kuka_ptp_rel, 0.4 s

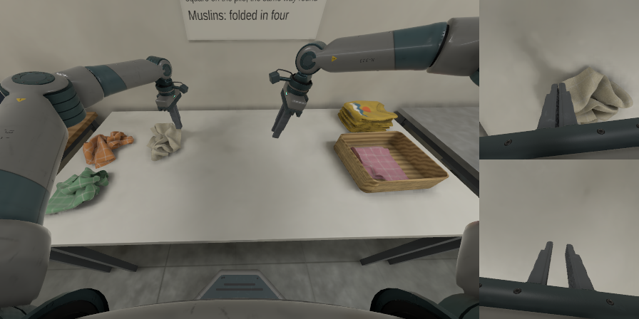R joints 113 34 -115 98 -67 65 -31, 628 -139 168, 1 21 -98, 100 -5 0, 25. L joints 95 29 -105 57 100 -81 -71, 779 293 81, 0 0 -100, -99 15 0, 2. Torso joints 650. Base. Head 0 49. Camera 135 0 572, 66 0 -75, 0 -100 0

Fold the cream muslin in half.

R: PTP_REL {A1 -0.01, A2 1.47, A3 0.90, A4 1.00, A5 0.84, A6 -0.66, A7 -0.44}
L: PTP_REL {A1 2.08, A2 1.02, A3 0.68, A4 2.48, A5 0.24, A6 -2.09, A7 1.93}
L: GRIP(0.0)
